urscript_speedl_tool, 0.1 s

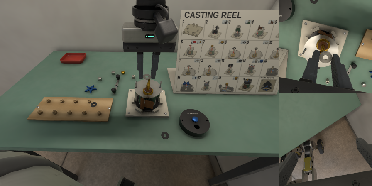R 465 128 121, 0 100 0, 93 0 -37, 110. L 21 194 267, 0 100 -2, -100 0 1, 23. Base. Head 22 45. Camera 1202, 0 71 70, 100 0 0

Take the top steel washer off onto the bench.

speedl(in_tool([0.000, 0.000, 0.000, 0.00, 0.00, 0.00]), a=5) # right
rq_move(0) # right
speedl(in_tool([-0.059, 0.190, -0.015, 0.00, 0.00, 0.00]), a=5) # left
rq_move(225) # left
set_base([0.000, 0.000, 0.00])
set_head([0.00, 0.00])
